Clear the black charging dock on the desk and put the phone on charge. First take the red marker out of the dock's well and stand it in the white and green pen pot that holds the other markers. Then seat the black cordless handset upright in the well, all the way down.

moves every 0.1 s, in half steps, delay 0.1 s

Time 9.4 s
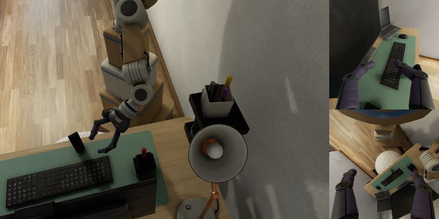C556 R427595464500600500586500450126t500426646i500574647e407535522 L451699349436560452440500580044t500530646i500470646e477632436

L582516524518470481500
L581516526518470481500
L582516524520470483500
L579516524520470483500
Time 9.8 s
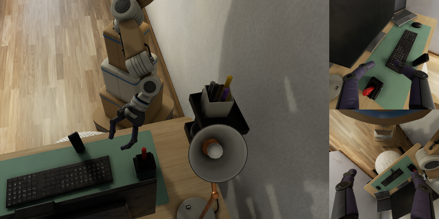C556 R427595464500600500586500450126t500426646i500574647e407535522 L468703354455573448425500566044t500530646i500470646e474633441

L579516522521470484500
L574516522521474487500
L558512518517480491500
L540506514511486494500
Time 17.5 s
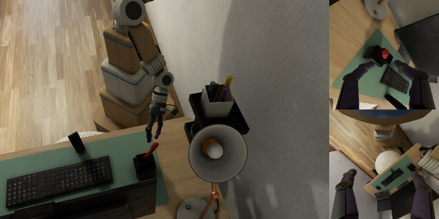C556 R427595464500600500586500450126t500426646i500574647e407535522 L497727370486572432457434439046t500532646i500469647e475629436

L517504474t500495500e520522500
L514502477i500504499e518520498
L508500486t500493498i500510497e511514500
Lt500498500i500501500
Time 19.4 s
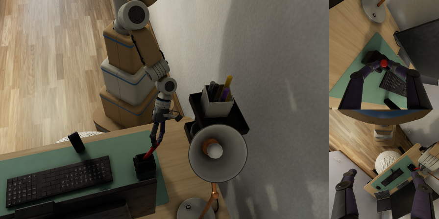C556 R427595464500600500586500450126t500426646i500574647e407536522 L500728364486572432457434439014t500515646i500485647e479634437

Lt500489495i500517492
Lt500487494i500518492
Li500518492
hold
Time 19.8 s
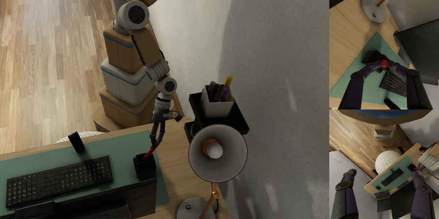C556 R427595464500600500586500450126t500426646i500574647e407536522 L500729364486572432457434439011t500514646i500487646e479634437

hold
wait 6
L501478504
L504458504
L503438506
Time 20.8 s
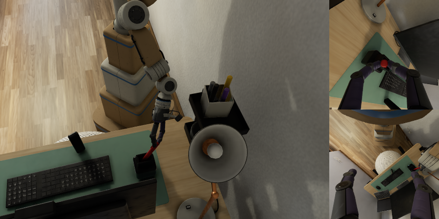C556 R427596464500600500586500450126t500426646i500574647e407536522 L500727364486572432457434439010t500514645i500487646e478633437

L502428507
L501412504500502497500
L506402503501508493500
L510394504503516486500e475456503
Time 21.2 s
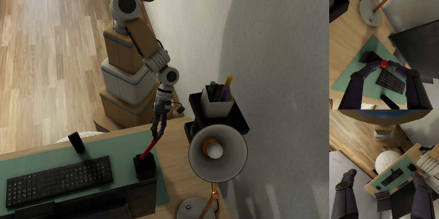C556 R427596464500600500586500450126t500426646i500574647e407536522 L501713365486572432456434439010t500513645i500487646e471625437

L516388507504522482500e487450490
L519386510504526479500e503454483
L520386511504528479500e511454474
L520384511504528479500e518444467
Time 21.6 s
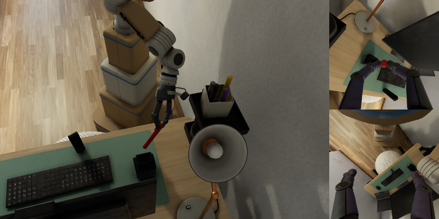C556 R427596464500600500586500450126t500426646i500574647e407536522 L504692366486574435441441445010t500513645i500487646e467615437

L519384510505528480500e526416459
L517386511507528479500e529388464
L517386511507528479500e532364478
L519386513505528477500e534358494
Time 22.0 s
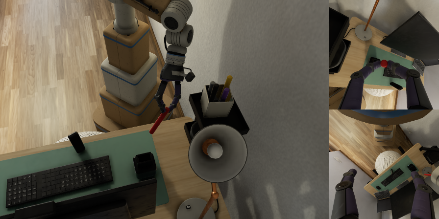C556 R427596464500600500586500450126t500426646i500574647e407536522 L508669367486578439423453456010t500513645i500487646e471599431

L520386514505528477500e533366510
L523382514505528477500e537370522
L526386514505528477500e541380532
L536390518505528477500e547388538
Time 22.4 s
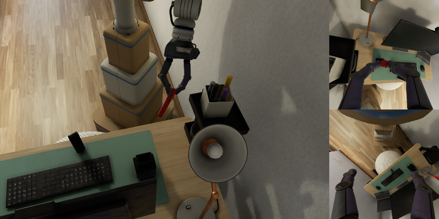C556 R427595464500600500586500450126t500426646i500574647e407535522 L512646370488582444410467471010t500513645i500487646e477571432

L550398523505528477500e548412533
L567412529505528477500e558426529
L581432534505526477500e561444518
L592452540503522480500
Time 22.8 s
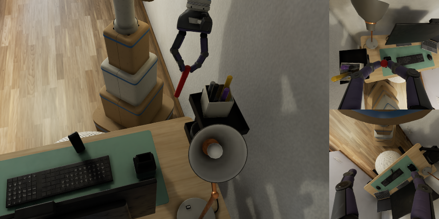C556 R427596464500600500586500450126t500426646i500574647e407536522 L522626373490585449402482489010t500513645i500487646e487551440

L598470543503520483500
L598486543503516486500e572478498
L592494540504514487500e574476505
L574496536501510490500
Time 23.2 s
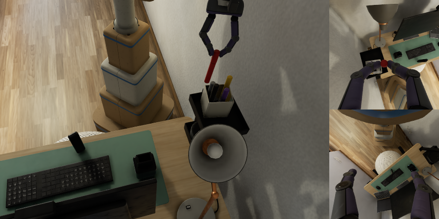C556 R427596464500600500586500450126t500426646i500574647e407536522 L542620381494587451400495503010t500513645i500487646e501544440

L554496528501508493500
L526498517
L507496507
hold
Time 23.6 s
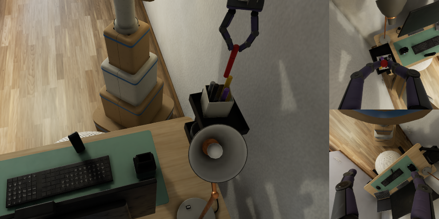C556 R427595464500600500586500450126t500426646i500574647e407535522 L554620386495588453400499509010t500513645i500487646e510542441

hold
hold
hold
hold
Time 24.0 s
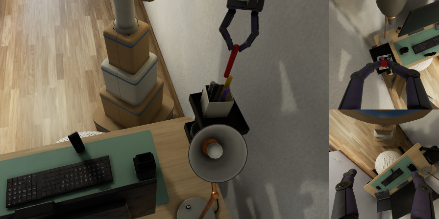C556 R427595464500600500586500450126t500426646i500574647e407535522 L554620386495588453400500509010t500513645i500487646e510542441

hold
hold
L499516504500500497500
L500536503
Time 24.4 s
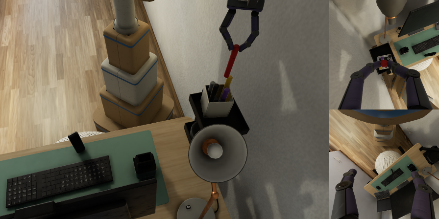C556 R427595464500600500586500450126t500426646i500574647e407536522 L554620386495588453400500509010t500513645i500487646e510542441

L500552503
L500552503
L501554504
L500554506
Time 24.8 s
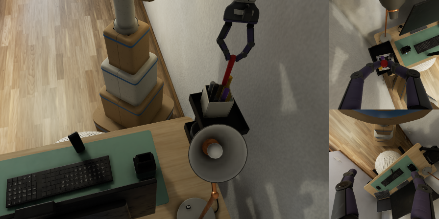C556 R427596464500600500586500450126t500426646i500574647e407536522 L554631386496588453400501509010t500513645i500487646e510546436

L500554506
L503550503e518526476
L510544501
L516536498
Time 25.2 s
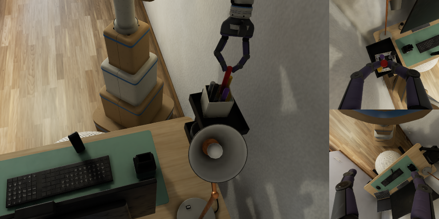C556 R427595464500600500586500450126t500426646i500574647e407535522 L555642386496588453400501509010t500513645i500487646e512552431

L518530498
L518528498
L513530501
L506532503
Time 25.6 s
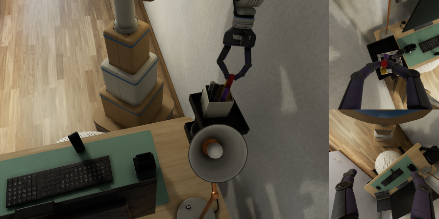C556 R427595464500600500586500450126t500426646i500574647e407535522 L559650385496588453400500509010t500513645i500487646e517557427

L499530504
L499530504
L499532504
L500530503
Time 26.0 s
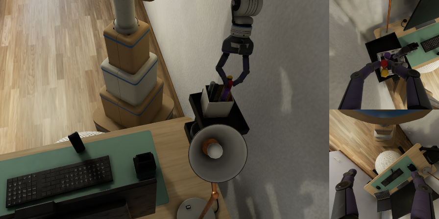C556 R427595464500600500586500450126t500426646i500574647e407535522 L559657385496588453400501509010t500513645i500487646e519561424

L499530504
L499524504
L499514504
hold
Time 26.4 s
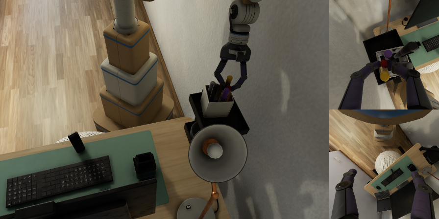C556 R427595464500600500586500450126t500426646i500574647e407535522 L559663384496588453400501509010t500513645i500487646e521566422

L499502504
hold
L500498503500500500500
hold
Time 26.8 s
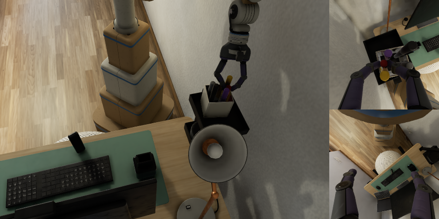C556 R427595464500600500586500450126t500426646i500574647e407535522 L559663385497588453400501509010t500513645i500487646e521566422

hold
L497498503
hold
L499496504
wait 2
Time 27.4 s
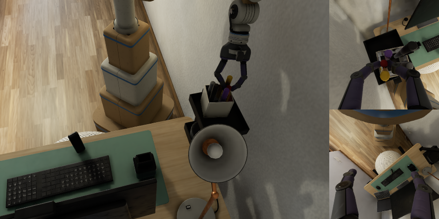C556 R427596464500600500586500450126t500426646i500574647e407535522 L559663385497588453400501509010t500513645i500487646e521566422

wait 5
Lt500490496i500515494
Lt500496499i500506498
Lt500501500i500499500
Lt500503500i500497500
hold
hold
Li500499500
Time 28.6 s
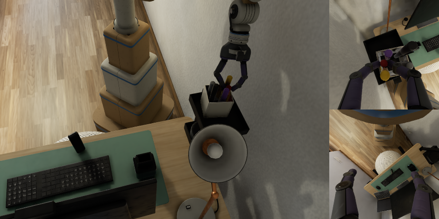C556 R427595464500600500586500450126t500426646i500574647e407535522 L559663385496588453400501509015t500516645i500484646e521566422

Lt500501500i500498500
L499494504t500502500
L499480504t500502501
L499462504500502503500
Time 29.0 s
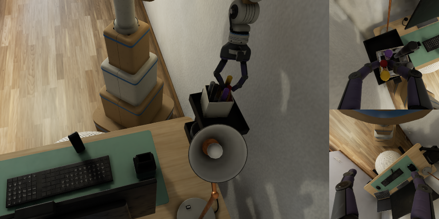C556 R427595464500600500586500450126t500426646i500574647e407535522 L559663385496588453400501509018t500517645i500483646e521566422

L497440503
L496424501
L480424489499498499500
L457438475497496500500
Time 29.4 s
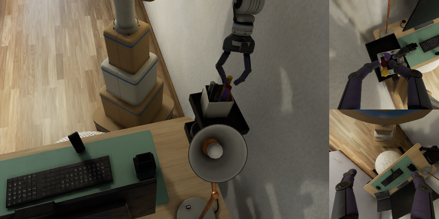C556 R427595464500600500586500450126t500426646i500574647e407535522 L559652384495588453400500510020t500519646i500482646e519559425

L433462457497496500500
L417486444497496500500e429504507
L409502439497494500500
L407510440494494500500
